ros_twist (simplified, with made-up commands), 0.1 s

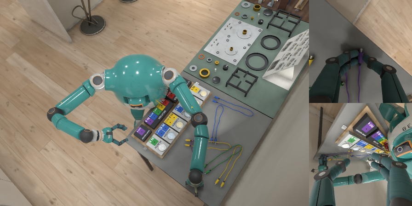R 390 -54 198, -26 71 -65, -96 -21 17, 50, tips 0 -34 146, 12 33 147, -12 33 146. L 645 343 5, 0 0 -100, -2 -100 0, 9, tips 0 14 146, 12 -12 147, -12 -13 147. Base. Camera 881 305 1475, -47 -13 -87, -2 99 -13

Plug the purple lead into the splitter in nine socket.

right_twist: {linear: {x: 0.000, y: 0.000, z: 0.000}, angular: {x: 0.00, y: 0.00, z: 0.00}}
right_gripper: {position: 0.050}
right_thumb: {thumb_x: 0.000, thumb_y: 0.000, thumb_z: 0.000}
right_index: {index_x: 0.000, index_y: 0.000, index_z: 0.000}
right_middle: {middle_x: 0.000, middle_y: 0.000, middle_z: 0.000}
left_twist: {linear: {x: 0.000, y: 0.000, z: 0.000}, angular: {x: 0.00, y: 0.00, z: 0.00}}
left_gripper: {position: 0.000}
left_thumb: {thumb_x: 0.000, thumb_y: -0.025, thumb_z: -0.012}
left_index: {index_x: 0.000, index_y: 0.021, index_z: -0.011}
left_middle: {middle_x: 0.000, middle_y: 0.018, middle_z: -0.007}
cmd_vel: {linear: {x: 0.000, y: 0.000}, angular: {z: 0.00}}
